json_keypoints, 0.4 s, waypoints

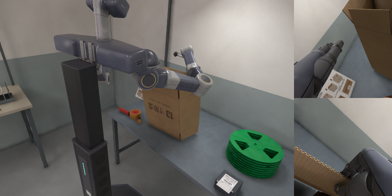R 637 -179 527, 2 1 -100, 100 -8 2, 0, tips 16 32 123, 20 44 123, 5 45 124, -12 48 122, -28 49 109. L 532 348 500, 14 -18 -97, -61 76 -23, 30, tips 56 -104 74, 27 -143 97, 5 -154 102, -18 -145 97, -39 -121 88. Base. Camera -520 -699 996, 70 55 -46, 63 -78 2
{"right": {"points": [635.3, -180.1, 647.0, 627.5, -178.7, 526.9, 647.5, -180.2, 527.2], "thumb": [16.0, 31.6, 123.5], "index": [20.4, 43.9, 123.3], "middle": [5.1, 45.2, 124.4], "ring": [-12.4, 47.5, 121.5], "little": [-27.7, 49.1, 109.4]}, "left": {"points": [515.8, 369.7, 617.0, 517.3, 366.9, 494.5, 547.6, 329.4, 505.8], "thumb": [56.0, -103.9, 74.1], "index": [26.6, -143.4, 96.8], "middle": [4.6, -153.5, 101.7], "ring": [-17.9, -145.2, 97.1], "little": [-39.5, -120.5, 88.3]}, "base": [0.0, 0.0, 0.000]}

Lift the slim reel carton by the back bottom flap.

{"right": {"points": [722.6, -189.8, 627.5, 700.5, -187.1, 509.2, 720.3, -189.0, 507.1], "thumb": [19.1, 56.6, 114.5], "index": [17.4, 24.9, 112.3], "middle": [5.0, 36.8, 119.0], "ring": [-11.4, 44.5, 119.5], "little": [-27.6, 49.0, 109.4]}, "left": {"points": [516.7, 370.3, 616.5, 518.2, 367.5, 494.1, 548.4, 330.1, 505.2], "thumb": [56.0, -104.0, 74.0], "index": [26.7, -143.4, 96.8], "middle": [4.3, -152.7, 102.1], "ring": [-17.6, -144.5, 97.6], "little": [-39.5, -122.9, 84.9]}, "base": [0.0, -0.2, 0.000]}
